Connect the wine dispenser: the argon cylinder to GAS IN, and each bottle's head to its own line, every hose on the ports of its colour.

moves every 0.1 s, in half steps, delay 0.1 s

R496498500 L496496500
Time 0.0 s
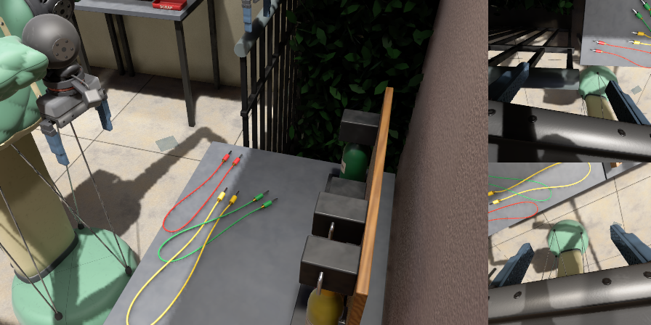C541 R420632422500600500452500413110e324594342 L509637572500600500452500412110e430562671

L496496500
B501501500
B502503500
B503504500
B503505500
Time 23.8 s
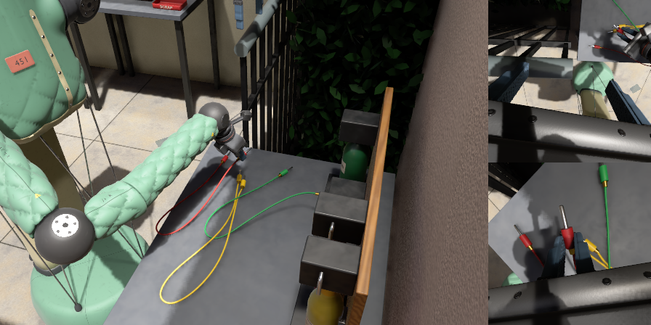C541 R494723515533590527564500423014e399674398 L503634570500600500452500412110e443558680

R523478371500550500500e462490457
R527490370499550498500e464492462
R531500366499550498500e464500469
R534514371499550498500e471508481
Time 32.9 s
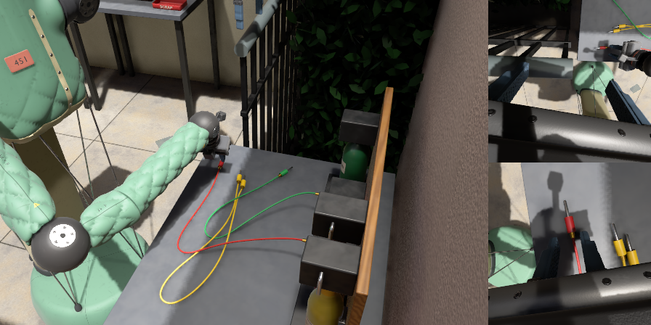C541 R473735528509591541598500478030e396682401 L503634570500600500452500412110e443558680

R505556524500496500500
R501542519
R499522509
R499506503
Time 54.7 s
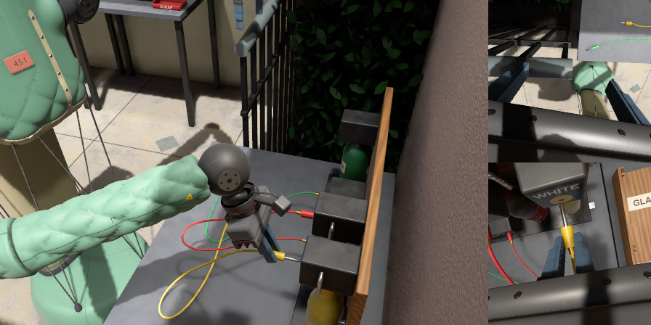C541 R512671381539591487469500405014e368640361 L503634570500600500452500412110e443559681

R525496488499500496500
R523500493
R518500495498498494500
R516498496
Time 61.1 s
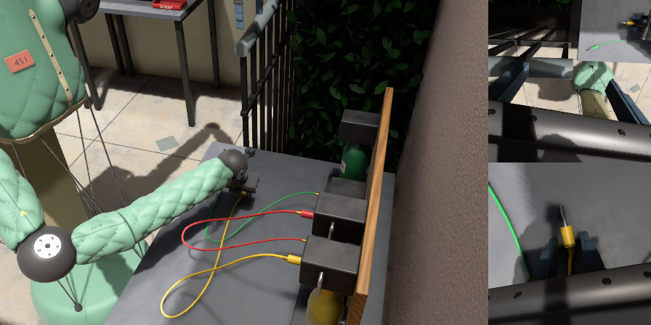C541 R495745499513591541595501469030e391682396 L503634570500600500452500412110e443558680

hold
R496496500499500498470
hold
hold
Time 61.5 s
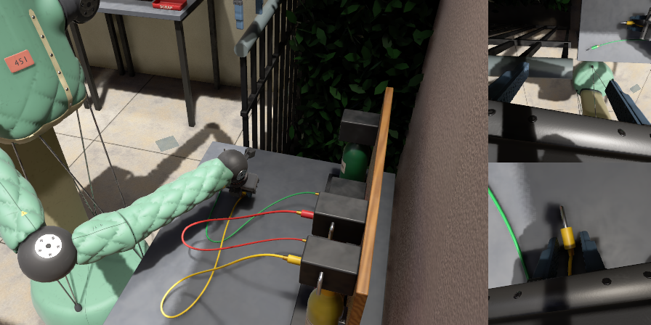C541 R495746499513590540595500469030e391683396 L503634570500600500452500412110e443558680

hold
hold
hold
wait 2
R500478496500504500500
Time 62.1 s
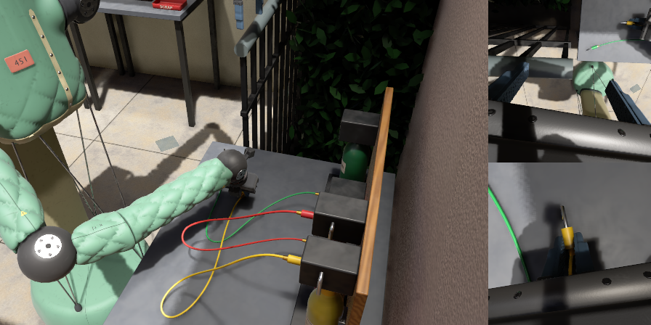C541 R495746499513591540595500469014e391683396 L503634570500600500452500412110e443558680

R505456490500514500500
R515428473500532500500e504474483
R525414458500552500500e499468477
R529422448500564500500e496476480
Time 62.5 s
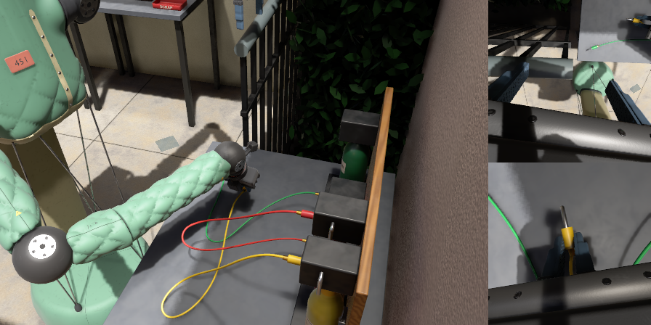C541 R498735495520591537588500453014e390679393 L503635570500600500452500412110e443558680

R531442441500570500500
R533460436500574500500
R533470436500574500500
R534484433500574500500
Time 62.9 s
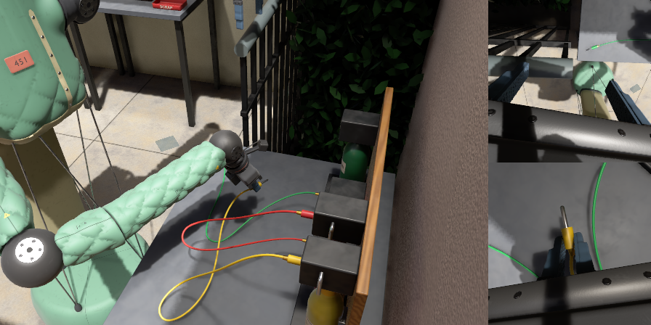C541 R505724482536591522551500414014e388676389 L503634570500600500452500412110e443558681

R534496433500572500500
R538506432500572500500e516514524
R545514429498572501500e526512533
R563516435498560501500e538508543
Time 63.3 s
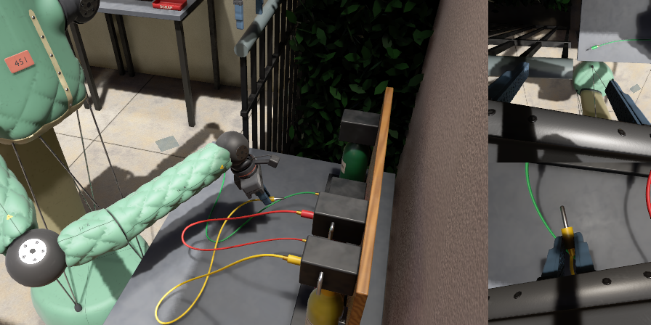C541 R514724467542591500499501400014e389678391 L503634570500600500452500412110e443558681

R574514452499542498500e550502551
R564510466499526498500
R546506480499516498500
R524500491
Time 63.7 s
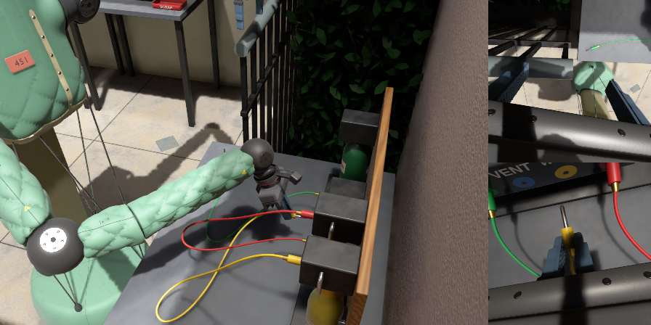C541 R528727457540591488471500404014e396679398 L503635570500600500452500412110e443558680

hold
hold
hold
hold
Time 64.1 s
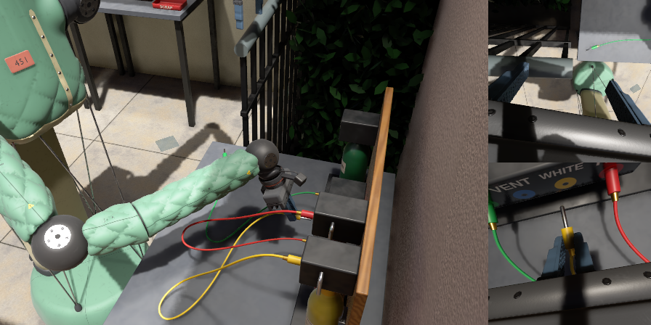C541 R530727457540591487469500405014e398679400 L503634570500600500452500412110e443558681

hold
R498498501
R498498501
hold
hold
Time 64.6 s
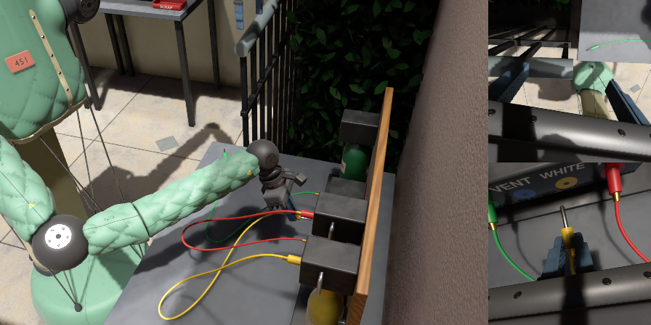C541 R530728457540591487469500405014e398679401 L503634570500600500452500412110e443558681

R501500491
R508502482
R512502480
R515502483
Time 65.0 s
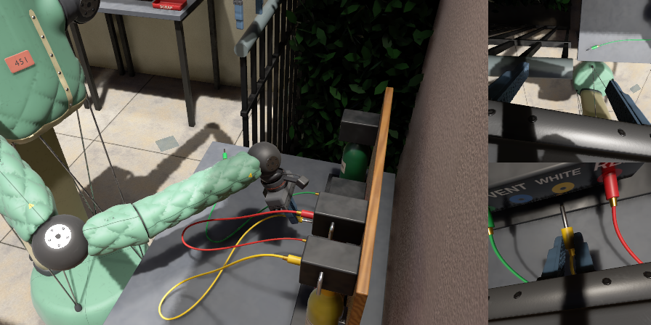C541 R532729455540591487469500405014e398679401 L503634570500600500452500412110e443558681

R516500487
R520496490
R521494494
R522496491
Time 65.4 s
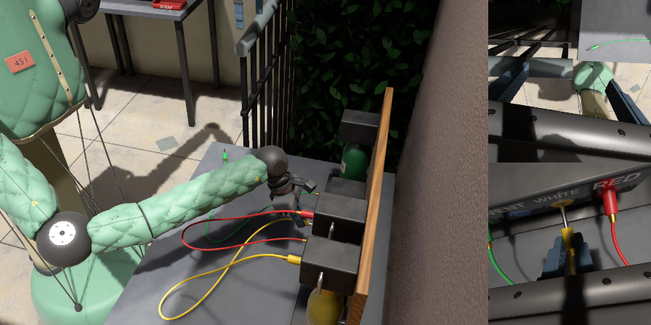C541 R536729452540591487469500405014e400678402 L503634570500600500452500412110e443558681

R521496492499500498500
R519496493499500496500
R517496493498500494500e517494517
R513496495497500493500e514494514
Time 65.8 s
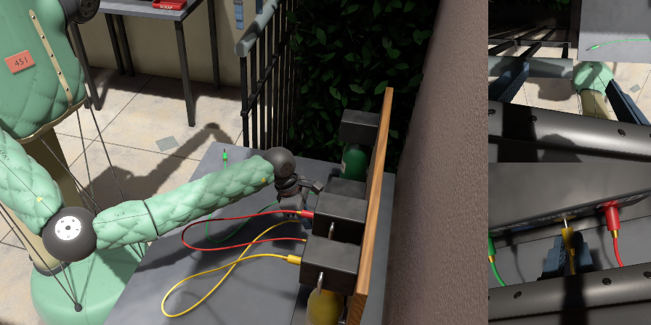C541 R541729451541590486469500405014e402677405 L503634570500600500452500412110e443558681

R517496493499500492500
R521496492498500490500
R521498492496500491500
R519498493
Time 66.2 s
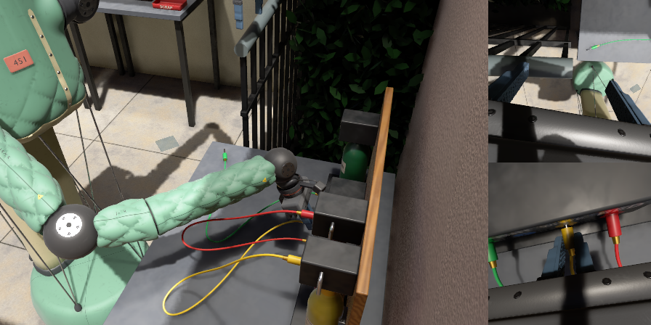C541 R543729450543589485469500405014e403676405 L503634570500600500452500412110e443558680

R521498492500500496500
R522498491501500497500
hold
hold
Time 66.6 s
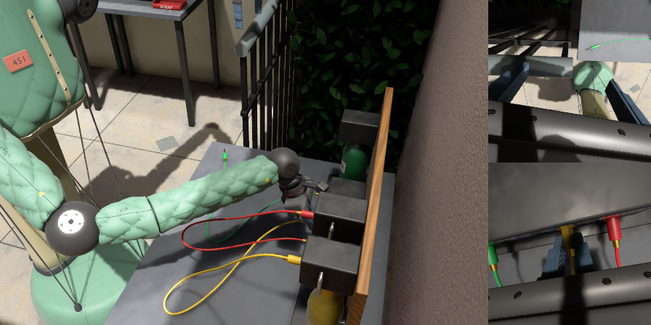C541 R543729450541590486469499405014e405676407 L502634570500600500452500412110e443558680

hold
hold
R509498495501500497500
R497496499503500501500
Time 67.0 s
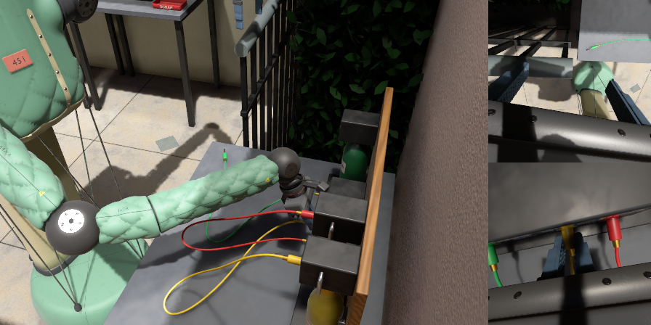C541 R543729450541590486469499405014e405676407 L502634570500600500452500412110e444558680

R494496500
hold
hold
R498496501500500500516
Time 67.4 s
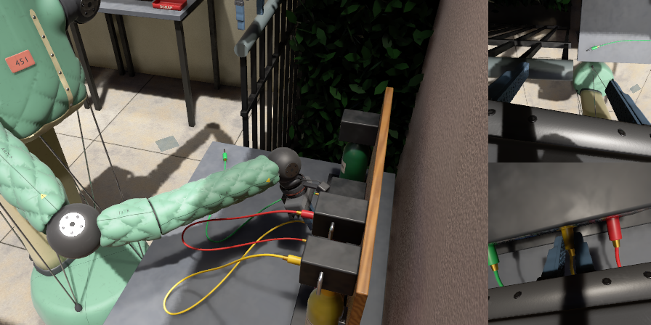C541 R543729450541590487469500405014e404676406 L503635570500600500452500412110e443558680

hold
R498494501
R497490499
R494478500
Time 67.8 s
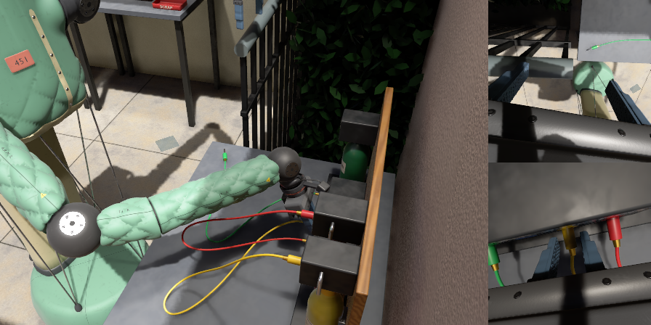C541 R543729450540590486468500405030e405676406 L503634570500600500452500412110e443558681

R484464504500496500500
R456458515500484500500e485490473
R425458529500470500500e467494453
R409472553500456500500e458504454
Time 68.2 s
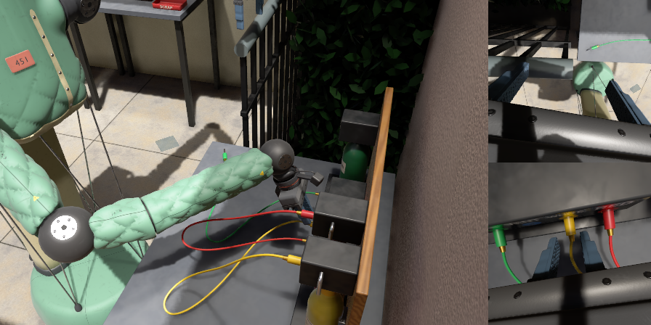C541 R537722452541590490476500403030e402674402 L503635570500600500452500412110e443558681

R406490577501444502500e462510468
R414504600501442502500e478514487
R428508612503444501500e494512502
R433512616501442502500
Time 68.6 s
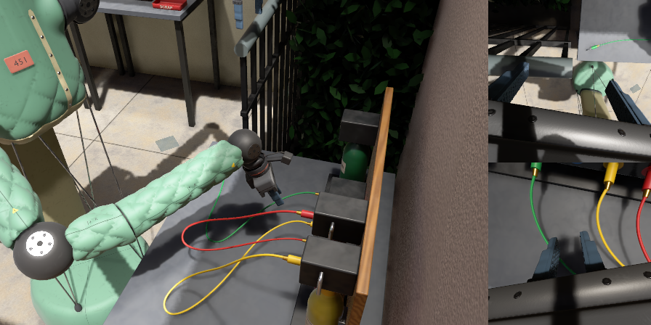C541 R519720470542590506515500401030e393675393 L502634570500600500452500412110e443558681

R432510617500440500500
R431512615502442499500
R430512613503444501500
R429514611501444502500e522508530
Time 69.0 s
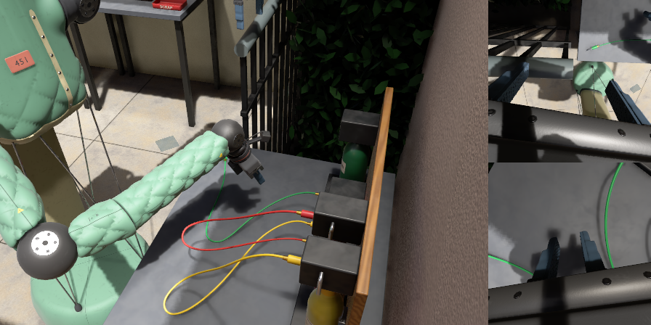C541 R504723495536590524556500417030e393678394 L503634570500600500452500412110e443558681

R428518614500442500500e526508535
R431518609500444500500e528510539
R431520609501444502500e529512542
R434518601501446502500e531512548
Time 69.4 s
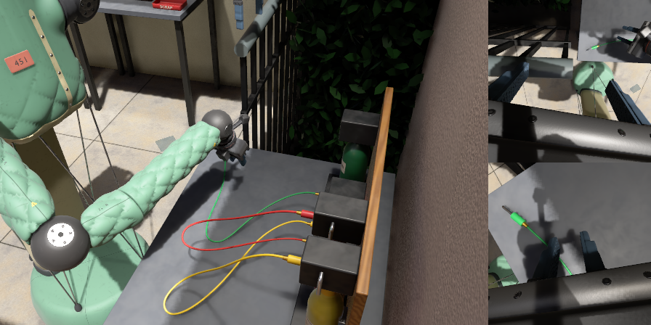C541 R489728520522591536586500448030e397679400 L503634570500600500452500412110e443558680

R440516590500452500500e531510548
R454512565502466499500e525506537
R470506539502478499500e516506526
R486500518
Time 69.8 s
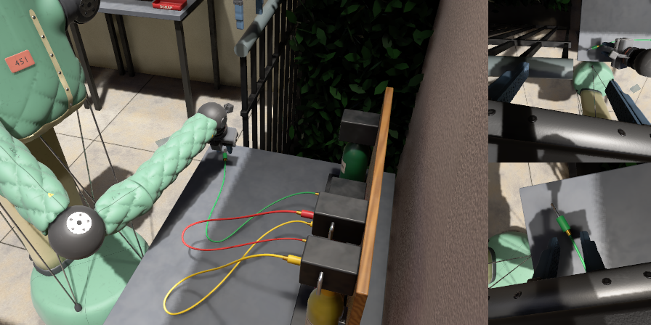C541 R478732537510591541597500477030e403681408 L503634570500600500452500412110e443558680

hold
hold
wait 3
R497496497
hold
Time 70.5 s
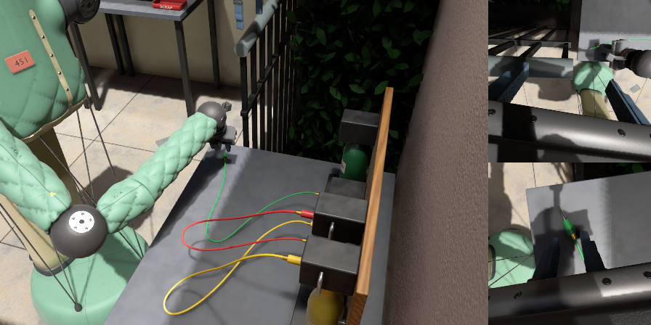C541 R478732538509590542598500480030e404681410 L503634570500600500452500412110e443558680

hold
hold
R499506503500490500500
R500516504500480500500
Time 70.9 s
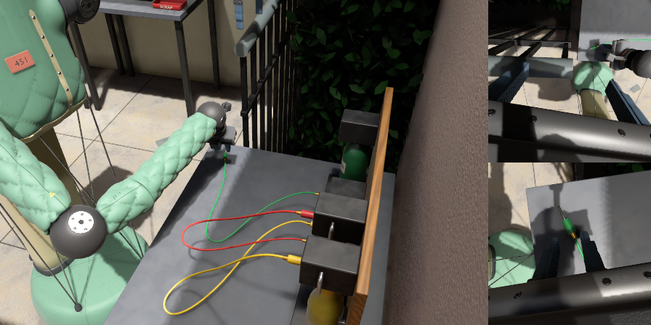C541 R478732538509590542598500480030e403681409 L503634570500600500452500412110e443558680

R500524506500470500500
R503532507500466500500
R501542513500474500500
R498546518500484500500
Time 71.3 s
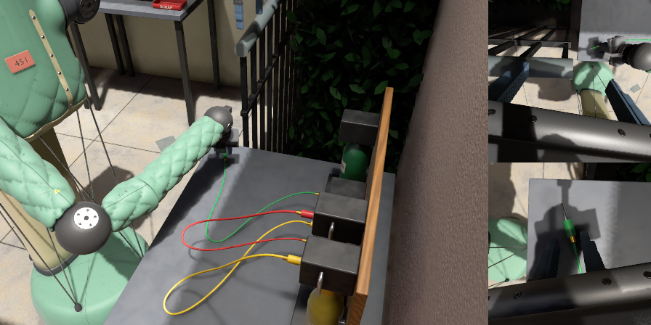C541 R478737539500591543600500500030e406682413 L503634570500600500452500412110e443558680

R497536514500492500500
R497518510
R495506504
R496500501
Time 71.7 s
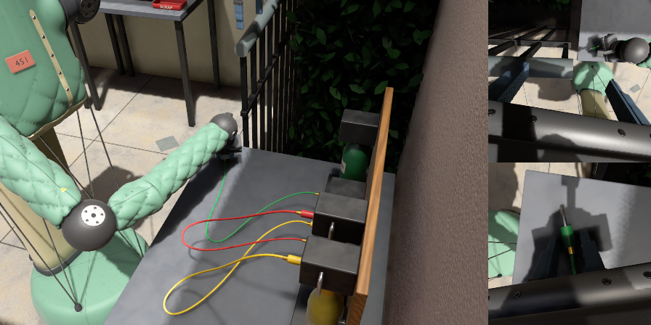C541 R479745543496590542600501507030e406685417 L503634570500600500452500412110e443558680

hold
R497496499499500498470
hold
hold
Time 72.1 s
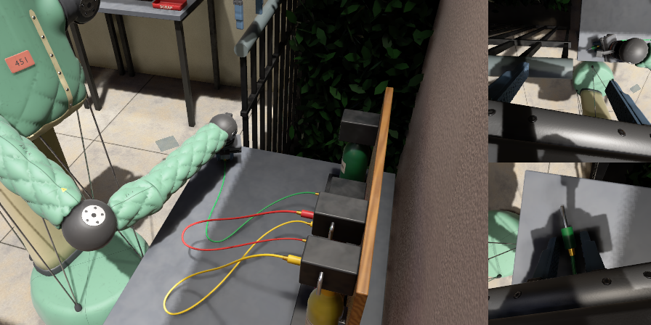C541 R478746543497591542600500507026e406685417 L503634570500600500452500412110e443558680

hold
hold
hold
R501480497500504500500
R508458493500512500500
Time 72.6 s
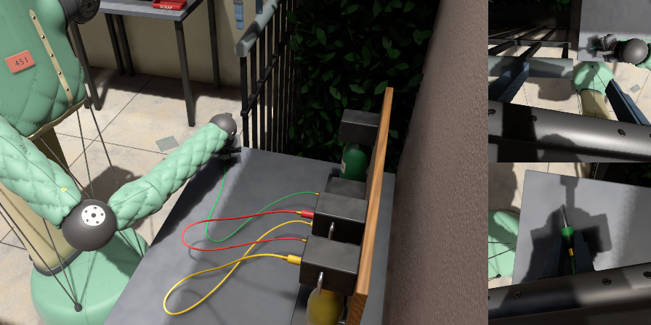C541 R478746543497591542600500507014e406685417 L503634570500600500452500412110e443558680

R519428484500528500500e508472486
R532406472500544500500e509464479
R546396463500556500500e507464478
R554406456500564500500e506472483
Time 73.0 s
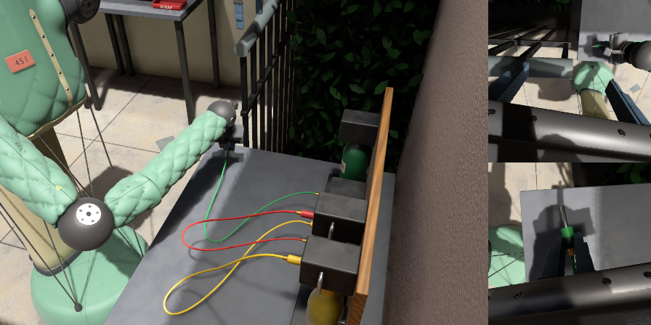C541 R484729538508591541598500482014e407679413 L503634570500600500452500412110e443558680

R559410453502570499500e508472488
R561414453502570499500
R561416453500568500500
R559420453500570500500
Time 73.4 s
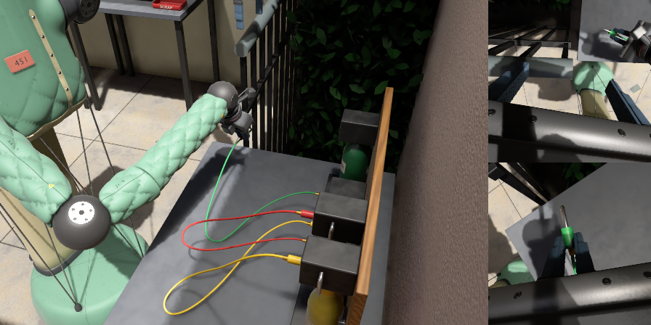C541 R498710528527590533577501436014e408673409 L503634570500600500452500412110e443558680

R565420458499572498500
R570428464499568498500
R580434475499570498500
R589444480499570498500e557464570
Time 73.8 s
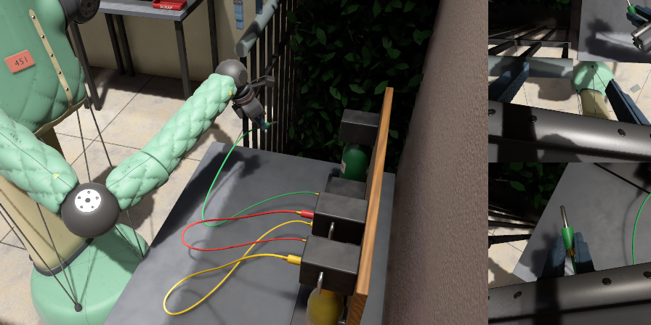C541 R513694519540590515533500406014e413667412 L503634570500600500452500412110e443558680

R595456485497566499500e558460578
R600462482499562498500e555466586
R593476479499550498500e546472581
R585488476499538498500e539474573
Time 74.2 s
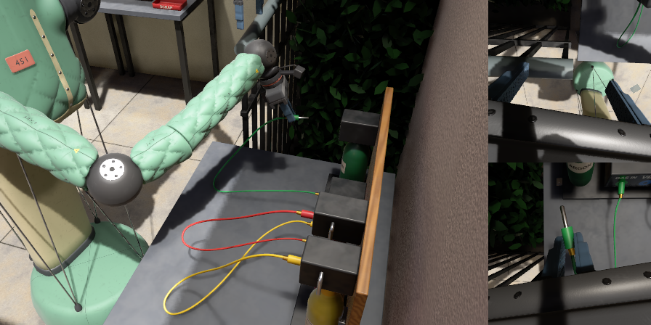C541 R535686516542590494486500401014e424659426 L503634570500600500452500412110e443558680

R562494478499524498500
R542496481500516500500
R520498490
hold
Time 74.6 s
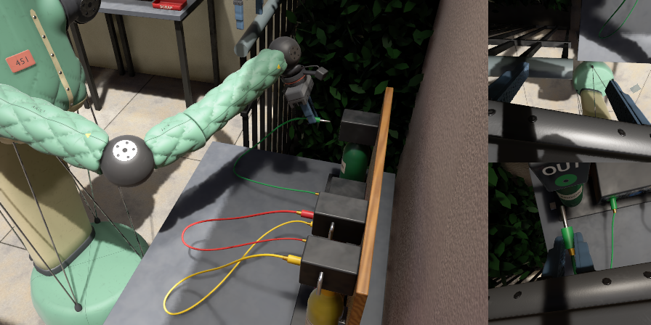C541 R548685512541590486469500405014e430654436 L503634570500600500452500412110e443557680

hold
hold
hold
hold
R503500490
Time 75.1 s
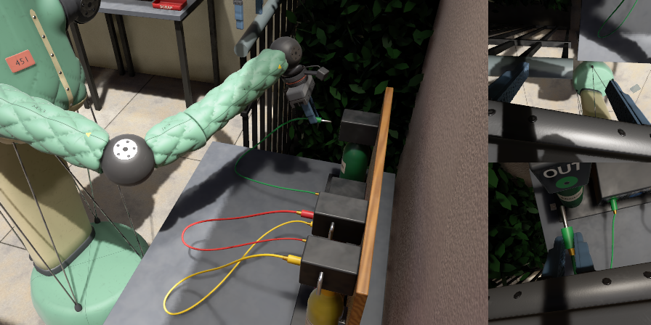C541 R548685512541590486469500405014e430654437 L503634570500600500452500412110e443558680

R508502482501500502500
R513502478
R514500482
R516498487
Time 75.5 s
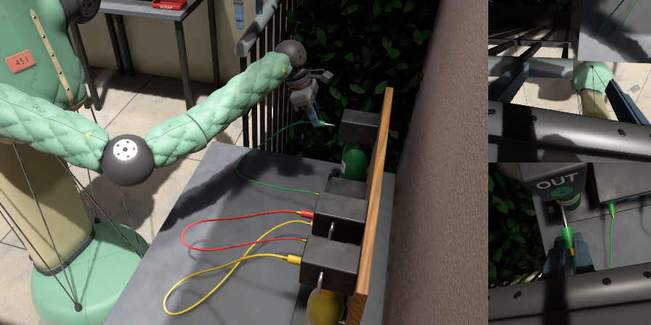C541 R551687508540591487469500405014e430654437 L503634570500600500452500412110e443558680

R520496490
R521496492
R520496490
R521496492501500497500
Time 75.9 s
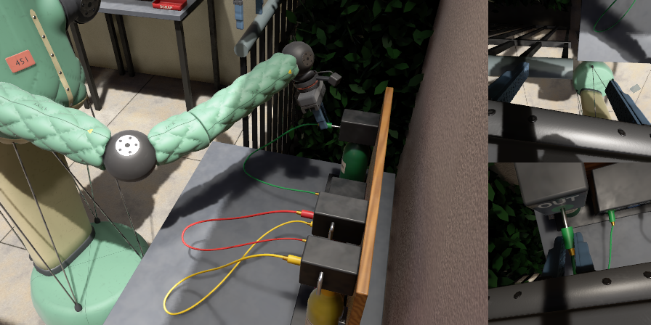C541 R555687506540591487469499405014e431653439 L503634570500600500452500412110e443558680

R519496493500500496500
R515496494498500494500
R515496494498500494500e508490521
R519498493499500492500
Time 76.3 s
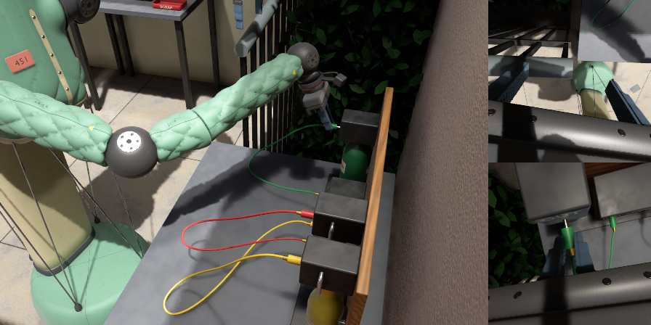C541 R559687505540590486469500405014e432652441 L502634570500600500452500412110e443558680

R519498493498500490500
R516500492
R516500492497500493500
R519500493499500496500
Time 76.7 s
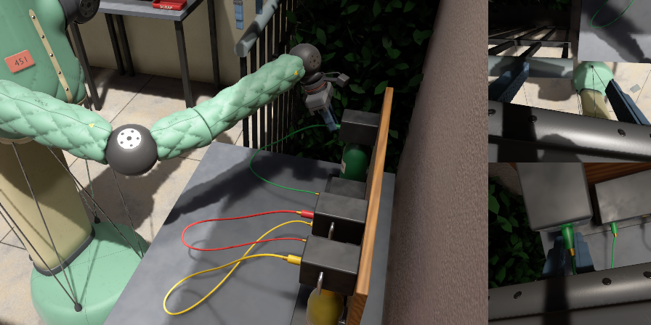C541 R561687504543589486469500405014e433651442 L503634570500600500452500412110e443558680

R524500491501498497500
R526500490
hold
R524500491499500492500
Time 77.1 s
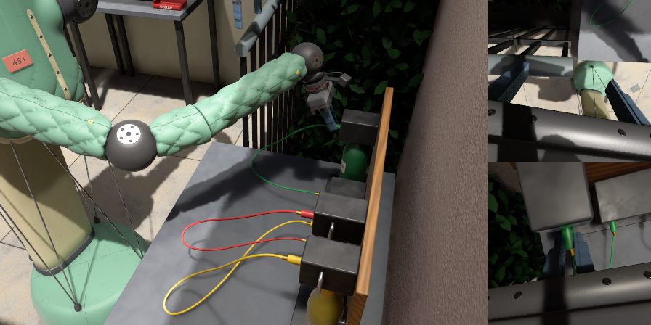C541 R561686504540590486469499405014e433650444 L502634570500600500452500412110e443557680

hold
hold
R509498495500500496500
R497498499501500497500
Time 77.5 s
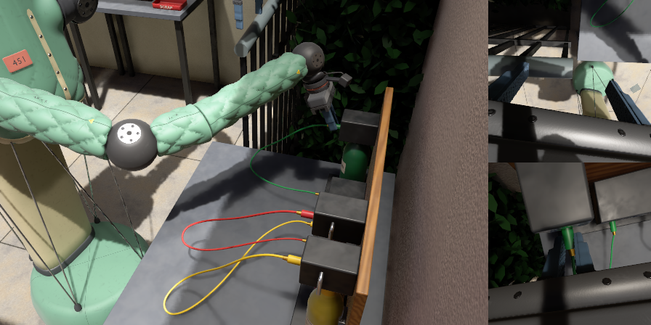C541 R561686504540591486469499405014e434650444 L502634570500600500452500412110e444557679

R494498500502500499500
hold
hold
hold
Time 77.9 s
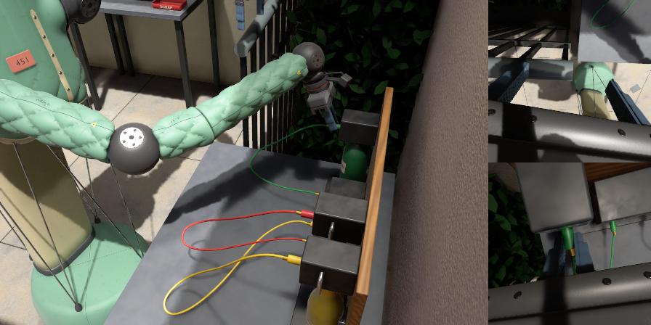C541 R561686504540591486469500405014e433650443 L503635570500600500452500412110e443558680

R497498499502500499516
hold
R497494499
R497488499
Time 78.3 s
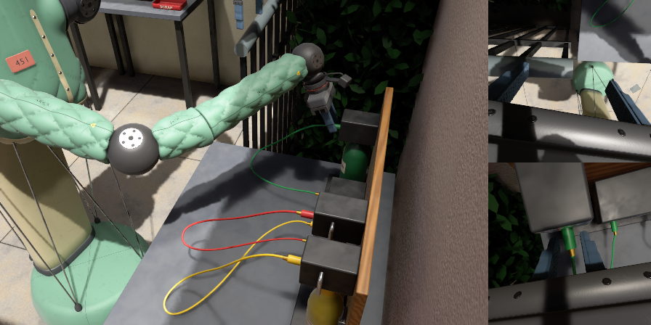C541 R561687504540591487469500405030e433651442 L503634570500600500452500412110e443558680

R494476500
R484462502
R451450502e496488480
R417444502e488494458
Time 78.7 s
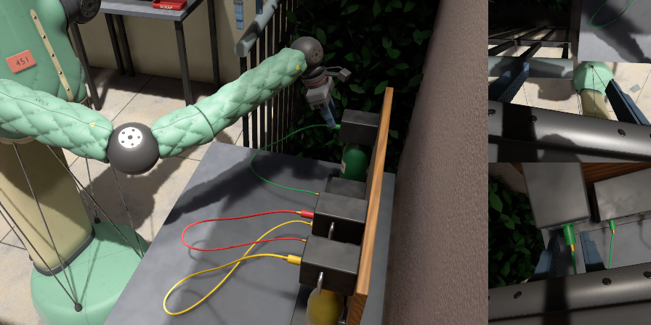C541 R559681505540591487469500405030e433649441 L503634570500600500452500412110e443558680

R394448503e479506446
R379456502e474516444
R380464501e475516452
R392468503
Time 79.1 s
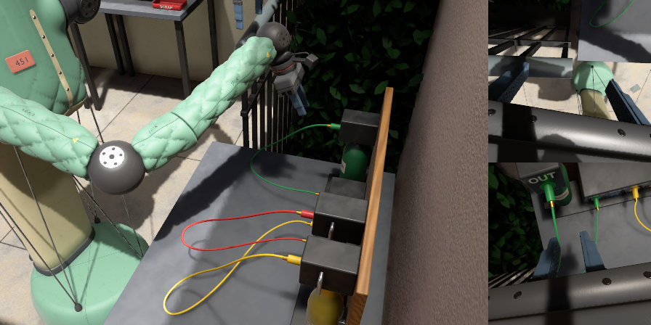C541 R536671505541590487469501405030e427650427 L502634570500600500452500412110e443558680

R418476504
R445484502
R473492502499500503500
R489496500
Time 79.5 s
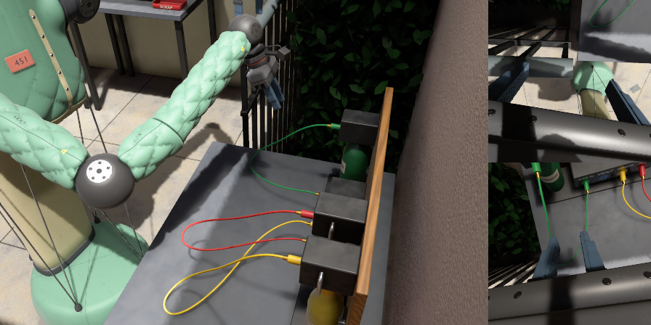C541 R521667506541590487469501405030e423653419 L503634570500600500452500412110e443558680

hold
hold
hold
hold
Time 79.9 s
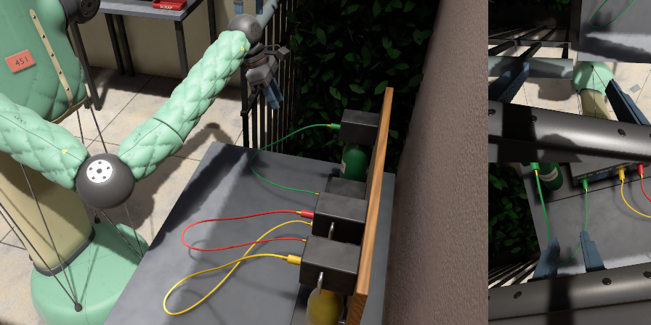C541 R521667506540591487469500405030e423652419 L503634570500600500452500412110e443558680

R496496500
R496496500
hold
hold
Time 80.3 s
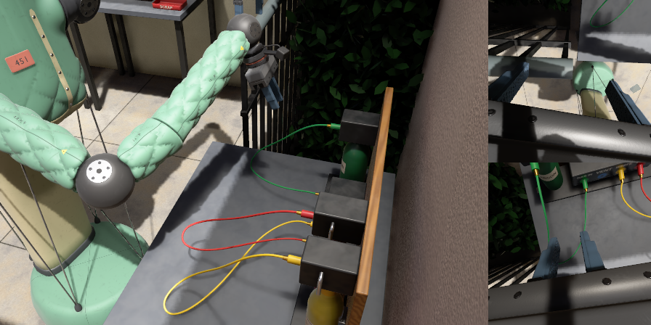C541 R520667506540591487469500405030e423652419 L503634570500600500452500412110e443558680

hold
hold
hold
hold
